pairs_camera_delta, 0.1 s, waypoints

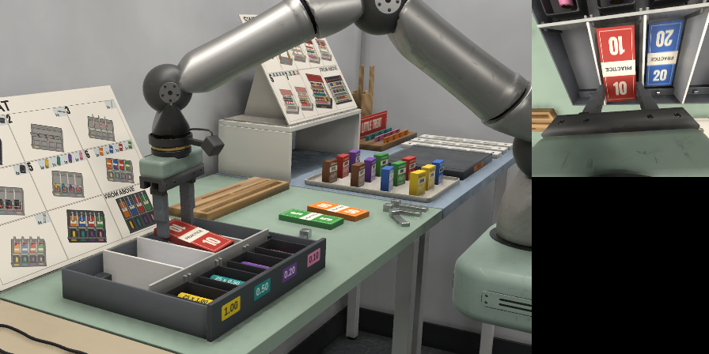R -148 77 1195, 2 96 29, -50 26 -83, 55. Base. Camera 415, 2 -97 -22

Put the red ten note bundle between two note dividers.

position x=+3 y=+5 z=-1 grip=-10
